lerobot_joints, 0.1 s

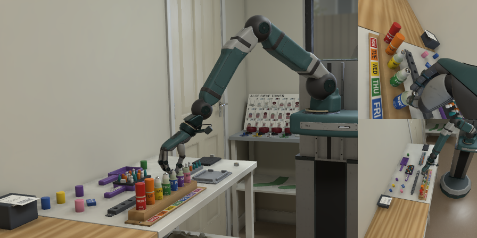R joints 42 45 102 -6 0, 524 -393 106, 3 -2 -100, 75 -66 3, 10, tips 15 33 124, 21 59 125, 4 59 124. Torso joints 736. Base. Camera 1925 463 487, -86 -50 -12, -50 86 -4
{"j1.pos": 41.7, "j2.pos": 44.5, "j3.pos": 102.5, "j4.pos": -5.8, "j5.pos": 0.0, "grip.pos": 11, "thumb_x.pos": 15.2, "thumb_y.pos": 33.3, "thumb_z.pos": 123.6, "index_x.pos": 21.2, "index_y.pos": 58.5, "index_z.pos": 124.9, "middle_x.pos": 4.5, "middle_y.pos": 58.8, "middle_z.pos": 123.7, "t1.pos": 736.4, "forward.pos": 0.0, "left.pos": 0.0, "turn_left.pos": 0.0}

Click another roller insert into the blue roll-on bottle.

{"j1.pos": 41.6, "j2.pos": 46.5, "j3.pos": 101.6, "j4.pos": -6.4, "j5.pos": 0.0, "grip.pos": 0, "thumb_x.pos": 18.2, "thumb_y.pos": 60.4, "thumb_z.pos": 111.6, "index_x.pos": 20.2, "index_y.pos": 39.5, "index_z.pos": 116.9, "middle_x.pos": 4.4, "middle_y.pos": 51.8, "middle_z.pos": 120.7, "t1.pos": 735.5, "forward.pos": 0.0, "left.pos": 0.0, "turn_left.pos": 0.0}
